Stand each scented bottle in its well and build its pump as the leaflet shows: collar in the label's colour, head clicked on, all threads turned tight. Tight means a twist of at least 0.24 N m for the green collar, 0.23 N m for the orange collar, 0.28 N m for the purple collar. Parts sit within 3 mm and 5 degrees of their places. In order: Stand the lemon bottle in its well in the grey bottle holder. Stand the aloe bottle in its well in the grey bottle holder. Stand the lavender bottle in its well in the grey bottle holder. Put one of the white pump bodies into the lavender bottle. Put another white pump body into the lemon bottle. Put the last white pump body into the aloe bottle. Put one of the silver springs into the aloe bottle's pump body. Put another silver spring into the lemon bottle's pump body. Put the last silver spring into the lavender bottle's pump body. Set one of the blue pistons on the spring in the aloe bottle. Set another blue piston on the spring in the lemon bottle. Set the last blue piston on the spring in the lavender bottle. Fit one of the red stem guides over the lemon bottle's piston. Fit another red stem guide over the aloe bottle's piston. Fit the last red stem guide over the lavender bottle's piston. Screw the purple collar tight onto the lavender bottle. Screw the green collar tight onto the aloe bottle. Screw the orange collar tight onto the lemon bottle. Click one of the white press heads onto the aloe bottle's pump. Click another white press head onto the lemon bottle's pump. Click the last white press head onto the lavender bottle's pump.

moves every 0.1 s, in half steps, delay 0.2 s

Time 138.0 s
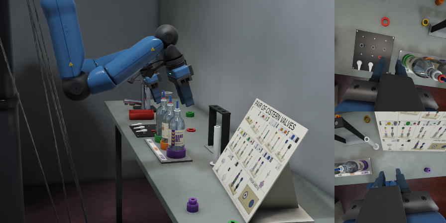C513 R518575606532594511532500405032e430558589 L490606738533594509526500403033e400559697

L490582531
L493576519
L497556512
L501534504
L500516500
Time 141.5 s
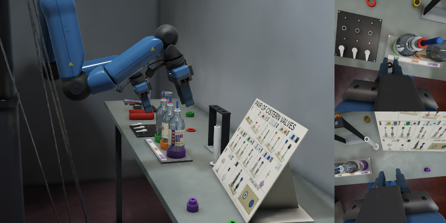C513 R518575606532594511532500405032e430558589 L482604708533594509526500403016e384559690

L533450411
L542452416
L549452420
L557452424
L560452427
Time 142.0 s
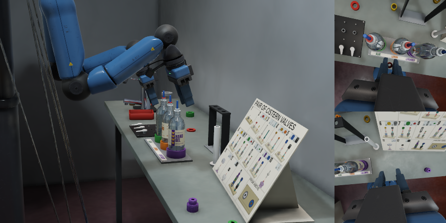C513 R518575606532594511532500405032e430559589 L491591684533594509526500403016e396559690

L561452429
L563456431
L557468438
L548478448
L532492465
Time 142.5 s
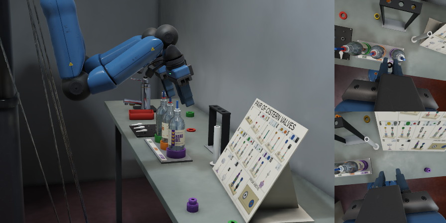C513 R518575606532594511532500405032e430558589 L508579665533594509526500403016e418554682

L519500480
L508502492
hold
hold
hold
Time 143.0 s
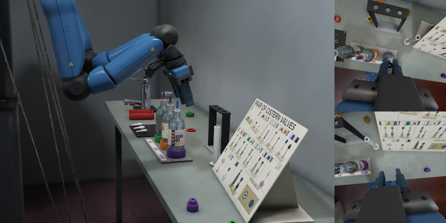C513 R518575606532594511532500405032e430558589 L513578659533594509526500403016e423552679

hold
hold
hold
L498510500
L498520500
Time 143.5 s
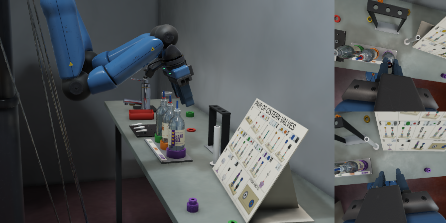C513 R518576606532594511532500405032e430558589 L513578660533594509526500403016e423552679

L498522500
L500516500
L500508500
hold
hold
